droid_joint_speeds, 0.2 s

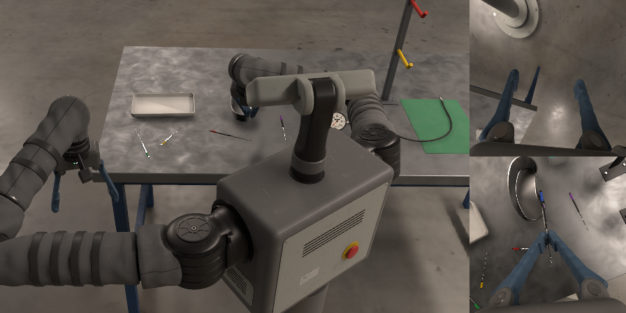R joints 73 48 -71 104 102 -132 -34, 593 -335 94, 29 -36 -89, -77 -64 1, 1. L joints 87 63 -70 120 146 -133 86, 430 300 177, 0 0 -100, 35 94 0, 124. Camera -491 585 1090, 60 -48 -64, -60 -80 4

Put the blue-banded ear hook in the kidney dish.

[-0.05, -0.17, 0.29, -0.79, -0.48, 0.43, -1.00, 1.00, 0.00, 0.00, 0.00, 0.00, 0.00, 0.00, 0.00, 0.00]
